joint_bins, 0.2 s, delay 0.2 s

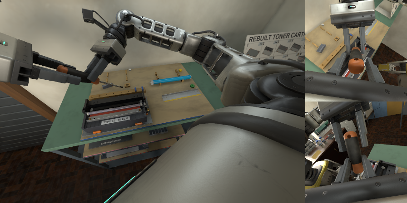R joints 74 44 -66 94 -42 72 129, 418 -51 230, -29 86 -42, 95 22 -22, 29. L joints 92 37 -75 105 -68 63 158, 415 -14 253, 0 -71 -71, -100 0 0, 50. Torso joints 394. Base. Head -38 51. Camera 100 -46 421, 50 -38 -78, -61 -79 0

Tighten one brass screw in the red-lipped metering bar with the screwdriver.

128 128 128 128 128 128 128 1 128 128 128 129 128 128 129 116 128 128 128 128 128 128
